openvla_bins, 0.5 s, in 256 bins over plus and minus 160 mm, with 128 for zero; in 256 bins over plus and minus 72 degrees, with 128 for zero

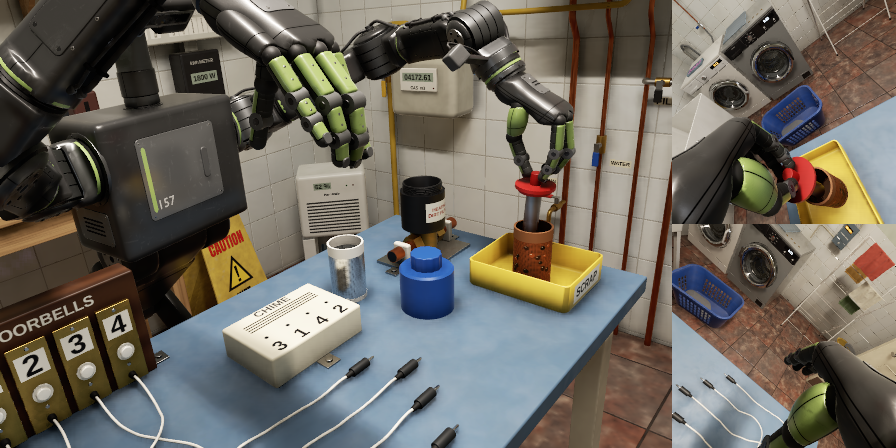R -28 -73 473, 9 92 38, 80 16 -58, 96, tips 15 -12 123, 21 106 124, 4 106 125, -13 107 122, -28 104 102. L 291 -77 768, 8 92 38, -79 -17 59, 8, tips 15 -34 123, 21 -58 126, 4 -56 124, -13 -52 122, -28 -54 109. Base. Camera 430, -9 -92 -38

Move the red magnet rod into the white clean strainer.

128 128 128 128 128 128 255 128 128 128 128 128 128 128 128 128 128 128 128 128 128 128 72 97 118 128 128 128 0 128 128 129 128 129 128 128 130 128 128 130 128 128 130 128 128 128 128
